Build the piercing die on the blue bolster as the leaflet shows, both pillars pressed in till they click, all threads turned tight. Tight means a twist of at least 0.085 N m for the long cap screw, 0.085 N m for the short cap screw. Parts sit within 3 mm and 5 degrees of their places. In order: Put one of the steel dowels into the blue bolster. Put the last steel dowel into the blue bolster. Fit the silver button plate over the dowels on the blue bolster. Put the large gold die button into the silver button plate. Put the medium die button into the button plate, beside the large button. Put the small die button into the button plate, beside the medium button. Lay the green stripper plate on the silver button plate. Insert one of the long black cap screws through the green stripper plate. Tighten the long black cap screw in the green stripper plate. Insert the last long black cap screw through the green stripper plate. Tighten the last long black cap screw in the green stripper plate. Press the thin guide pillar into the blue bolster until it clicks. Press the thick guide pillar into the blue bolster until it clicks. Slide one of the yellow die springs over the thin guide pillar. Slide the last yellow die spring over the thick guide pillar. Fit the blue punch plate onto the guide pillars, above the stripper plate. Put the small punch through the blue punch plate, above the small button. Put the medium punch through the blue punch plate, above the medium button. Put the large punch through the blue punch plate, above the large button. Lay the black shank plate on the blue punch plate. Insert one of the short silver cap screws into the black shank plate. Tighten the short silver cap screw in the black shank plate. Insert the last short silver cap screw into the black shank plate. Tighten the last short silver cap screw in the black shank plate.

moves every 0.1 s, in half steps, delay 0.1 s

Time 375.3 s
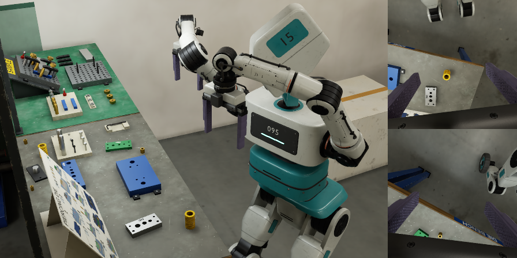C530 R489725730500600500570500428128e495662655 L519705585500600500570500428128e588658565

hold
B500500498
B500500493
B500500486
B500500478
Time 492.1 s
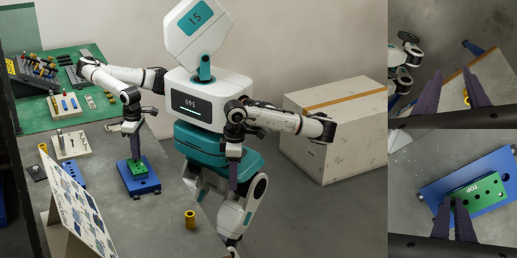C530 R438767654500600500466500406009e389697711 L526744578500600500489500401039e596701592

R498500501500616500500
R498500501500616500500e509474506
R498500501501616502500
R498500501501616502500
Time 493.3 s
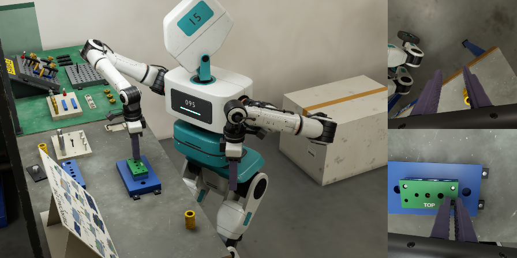C530 R438767654501600500484500599009e396681714 L526744578500600500489500401039e596701592

R498500501501608502500
R498500501501568502500
hold
hold
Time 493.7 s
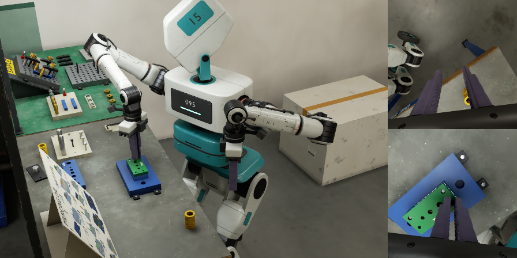C530 R438767654500600500546500589009e400675715 L526744578500600500489500401039e596701592

hold
R498500501500500500510
R498500501500500500508
hold
hold
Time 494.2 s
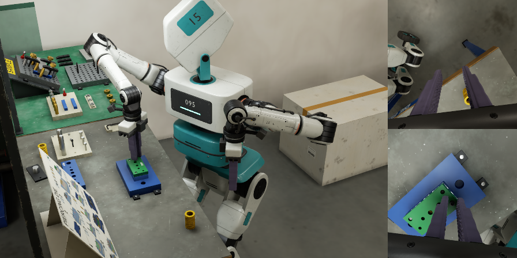C530 R438767654500600500546500589019e400675715 L526744578500600500489500401039e596701592

R502500499501472502500
R502500499500426500500
R499500498500394500500
R498500501500386500500
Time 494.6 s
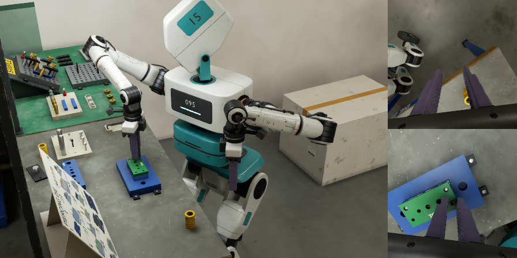C530 R438767654500600500512500599017e399677714 L526744578500600500489500401039e596701592

R500500500500384500500e484526498
R500502500500384500500
R502500499500384500500
R500500500500384500500
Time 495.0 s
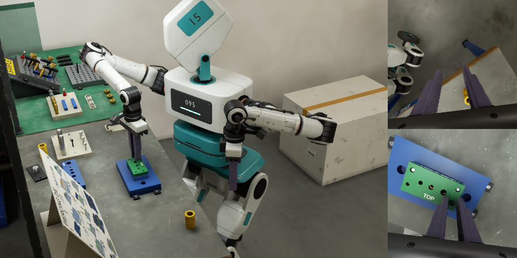C530 R438767654500600500431500573017e395683714 L526744578500600500489500401039e596701592

R500500500500384500500e489522498
R500500500500384500500
R500500500500384500500
R500502500502384499500e489524495
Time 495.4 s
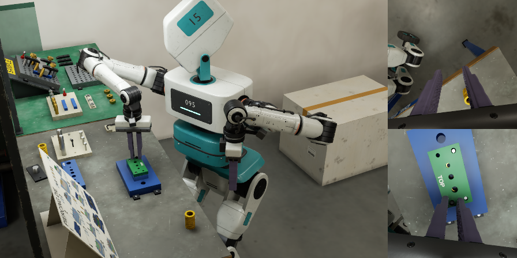C530 R438766654500600500400500494017e392689713 L526744578500600500489500401039e596701592

R500502500500384500500
R500500500500384500500
R500500500500384500500e496520493
R500500500500384500500
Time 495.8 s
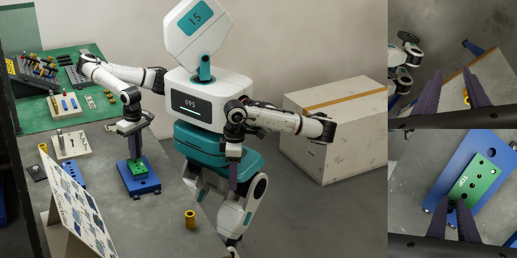C530 R438767654500600500441500419017e390695712 L526744578500600500489500401039e596701592

R500500500500384500500
R500500500502384499500e496520493
R500500500500384500500
R500500500500384500500
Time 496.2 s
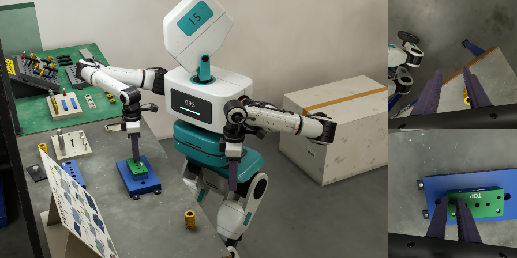C530 R438767654500600500524500403017e388699711 L526744578500600500489500401039e596701592

R500500500500384500500e498514494
R500500500501384502500
R502500499500384500500
R500502500500384500500
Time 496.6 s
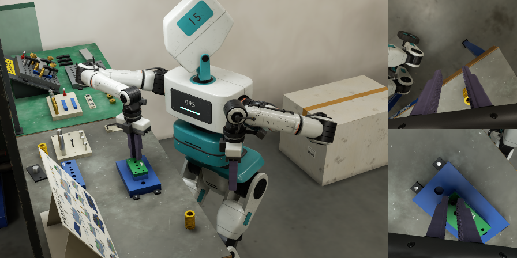C530 R438767654500600500590500457017e388703710 L526744578500600500489500401039e596701592

R500500500500384500500e498514497
R501500502500384500500
R500500500500410500483
R500500500500456500500
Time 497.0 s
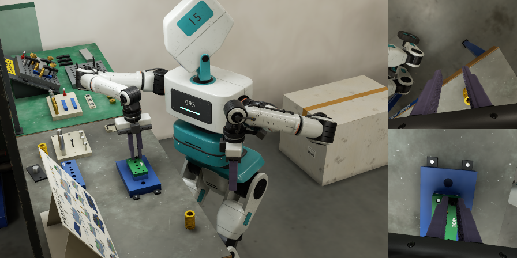C530 R438767654501600500592500539017e387707709 L526744578500600500489500401039e596701592

hold
R500500500
hold
hold
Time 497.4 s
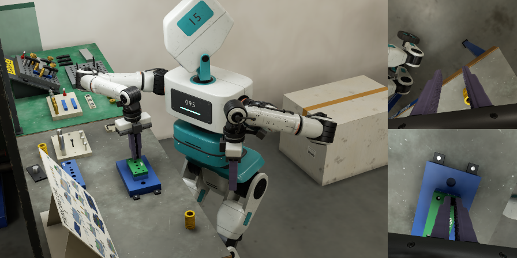C530 R438767654500600500587500549008e387708709 L526744578500600500489500401039e596701592

R499500498500526500500
R499500498500572500500e502484503
R499500498501606502500
R499500498501616502500
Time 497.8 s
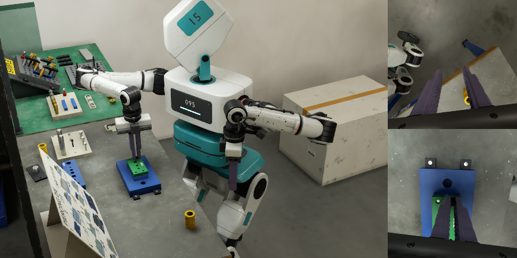C530 R438767654500600500599500516008e387707709 L526744578500600500489500401039e596701592

R499500498498616501500e503482505
R499500498498618501500
R499500498500618500500e504478507
R499500498500616500500
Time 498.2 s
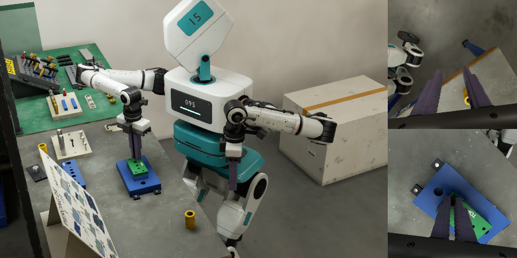C530 R438767654500600500575500434008e388703710 L526744578500600500489500401039e596701592

R499500498498616501500
R497500499498616501500e506478506
R497500499500616500500
R497500499500616500500
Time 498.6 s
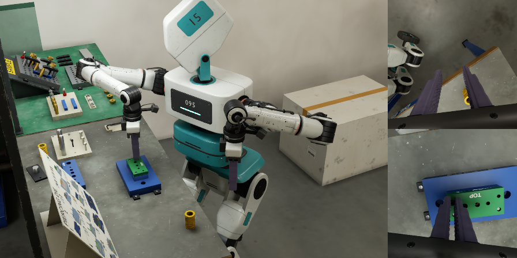C530 R438767654500600500498500400008e389699711 L526744578500600500489500401039e596701592

R497500499500618500500e508476504
R497500499501618502500
R498500501501616502500
R498500501501616502500e509474503
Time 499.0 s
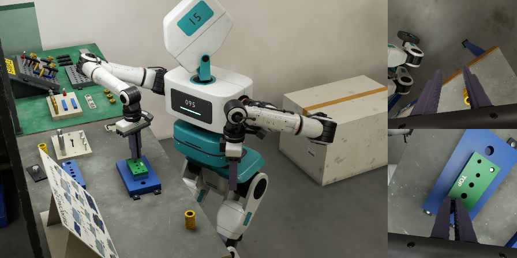C530 R438767654500600500422500438008e390694712 L526744578500600500489500401039e596701592

R498500501499616503500
R498500501499616503500
R498500501500616500500e512474504
R498500501500616500500
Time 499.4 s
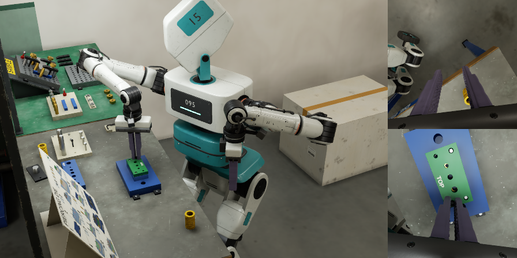C530 R438767654500600500402500520008e392689713 L526744578500600500489500401039e596701592

R498500501501616502500
R498500501501616502500e517470503
R498500501501616502500
R498500501501616502500
